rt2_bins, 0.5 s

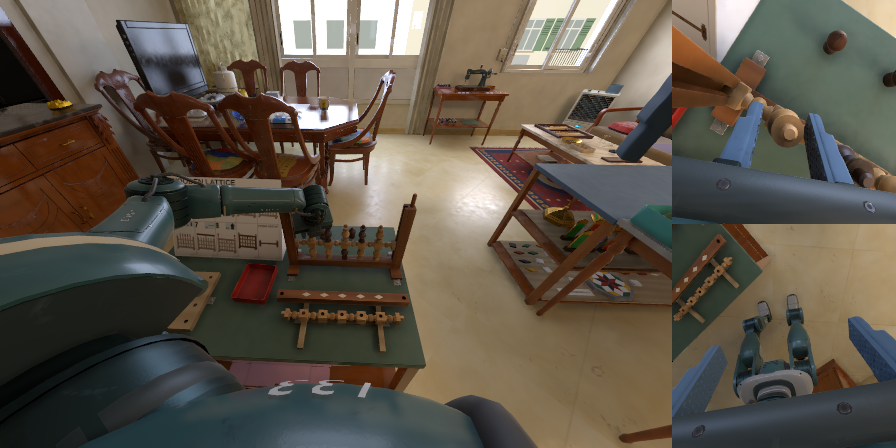R 393 -138 590, 0 0 -100, 0 -100 0, 110. L 522 391 160, 27 32 -91, 74 -67 -1, 38. Base. Head 31 41. Camera 102 44 662, 65 39 -65, 52 -86 0

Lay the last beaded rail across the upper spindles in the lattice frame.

0 128 128 128 128 128 128 0 121 121 132 120 132 147 166 128 128 128 128 128
